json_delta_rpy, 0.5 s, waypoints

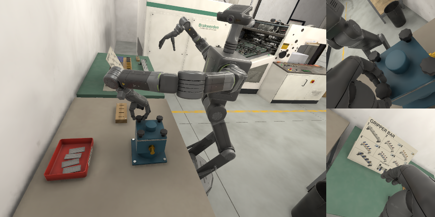R 333 -385 365, 0 0 -100, 100 0 0, 96, tips 15 -12 123, 21 106 124, 4 106 125, -13 107 122, -28 104 102. L 443 339 183, 0 0 -100, 96 29 0, 28, tips 15 -25 125, 24 -68 125, 6 -68 125, -10 -43 56, -22 -42 51. Base. Camera 373 945 641, -5 -84 -54, -99 -2 13

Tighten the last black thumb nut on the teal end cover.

{"right": {"position": {"x": -0.2, "y": 0.8, "z": 0.4}}, "left": {"position": {"x": 0.0, "y": 0.2, "z": -0.1}, "rotation": {"roll": -0.2, "pitch": 0.2, "yaw": 64.5}, "grip": 0.39, "thumb": {"thumb_x": 0.0, "thumb_y": 5.0, "thumb_z": -1.0}, "index": {"index_x": 0.0, "index_y": -5.0, "index_z": 0.0}, "middle": {"middle_x": 0.0, "middle_y": -4.0, "middle_z": 0.0}, "ring": {"ring_x": 0.1, "ring_y": 2.0, "ring_z": 8.1}, "little": {"little_x": 1.0, "little_y": 2.3, "little_z": 5.4}}, "base": {"forward": 0.0, "left": -0.1, "turn_left": 0.0}}
